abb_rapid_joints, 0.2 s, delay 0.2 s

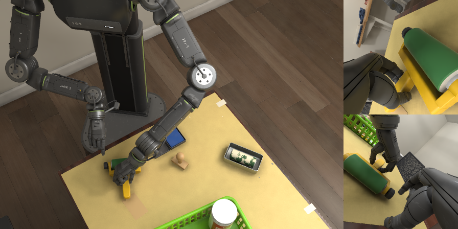R joints 33 17 -87 98 -28 -69 85, 447 63 801, 42 10 -90, 87 22 43, 32, tips 13 6 105, 13 64 106, 5 36 62, -9 34 56, -18 33 50. L joints 45 43 -75 81 71 -27 -49, 553 168 771, 37 10 -92, -28 96 0, 17, tips 12 -24 104, 19 -54 105, 5 -55 105, -8 -36 47, -19 -35 43. Torso joints 762. Base. Camera 1068 397 2107, -52 -6 -85, -14 99 1
T_ROB_R: MoveAbsJ [33.4,16.9,-87.0,98.2,-28.3,-68.7,84.5], vmax, fine, tool0;
T_ROB_R: g_MoveTo 32.1;
T_ROB_R: Set_thumb [12.6,5.6,104.6];
T_ROB_R: Set_index [12.6,64.4,105.5];
T_ROB_R: Set_middle [5.0,36.2,62.2];
T_ROB_R: Set_ring [-8.6,33.8,55.6];
T_ROB_R: Set_little [-17.8,33.0,50.2];
T_ROB_L: MoveAbsJ [45.5,42.5,-75.2,81.1,70.8,-27.5,-49.3], vmax, fine, tool0;
T_ROB_L: g_MoveTo 17.0;
T_ROB_L: Set_thumb [12.1,-24.4,103.9];
T_ROB_L: Set_index [19.3,-53.5,104.6];
T_ROB_L: Set_middle [4.8,-54.5,104.7];
T_ROB_L: Set_ring [-8.3,-35.7,46.9];
T_ROB_L: Set_little [-18.6,-35.3,42.6];
Set_torso [762.4];
Set_base [0.0,0.0,0.0];

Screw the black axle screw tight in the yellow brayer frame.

T_ROB_R: MoveAbsJ [35.0,14.6,-86.1,91.1,-31.6,-62.2,87.4], vmax, fine, tool0;
T_ROB_R: g_MoveTo 20.2;
T_ROB_R: Set_thumb [13.0,14.8,104.5];
T_ROB_R: Set_index [12.7,59.1,104.9];
T_ROB_R: Set_middle [5.0,36.3,62.1];
T_ROB_R: Set_ring [-8.7,33.9,55.6];
T_ROB_R: Set_little [-17.6,33.0,49.7];
T_ROB_L: MoveAbsJ [45.3,42.2,-75.3,80.3,71.3,-27.3,-50.0], vmax, fine, tool0;
T_ROB_L: g_MoveTo 2.2;
T_ROB_L: Set_thumb [15.7,-52.7,91.9];
T_ROB_L: Set_index [17.8,-40.7,99.9];
T_ROB_L: Set_middle [4.4,-39.8,98.0];
T_ROB_L: Set_ring [-8.4,-34.9,47.5];
T_ROB_L: Set_little [-18.3,-35.3,42.6];
Set_base [0.1,0.0,0.0];
